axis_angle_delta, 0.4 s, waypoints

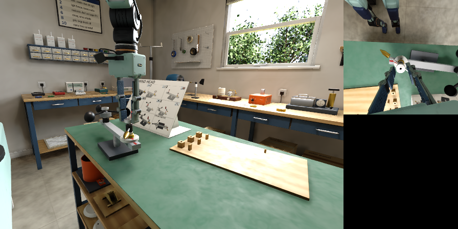R 377 202 168, 0 0 -100, -30 95 0, 38. Base. Camera 122 -257 294, 68 70 -23, 72 -69 2

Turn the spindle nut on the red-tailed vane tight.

position: 0.0 0.0 -0.1; rotation: 0.00 0.00 1.00 50.7
